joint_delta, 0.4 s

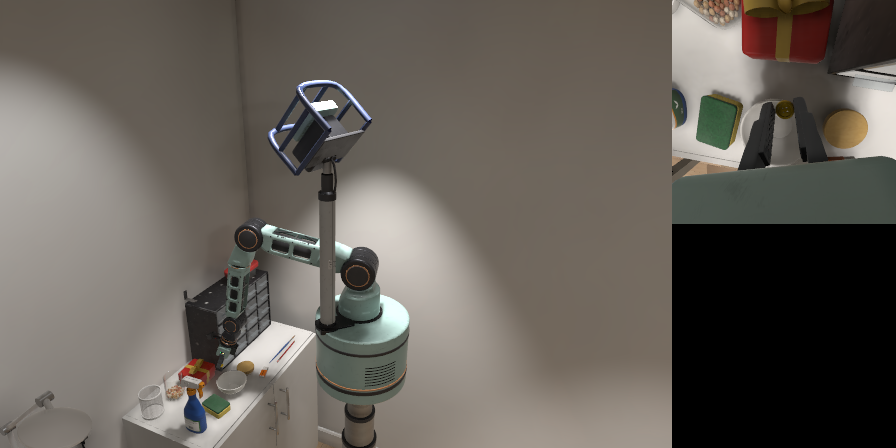R joints -58 71 4 102 5 -14 -11, 297 500 892, 15 33 -93, 90 -43 0, 21. Torso joints 410. Camera -1302 590 2107, 87 -33 -36, -35 -94 0

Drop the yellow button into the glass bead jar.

R479483525376451641457496
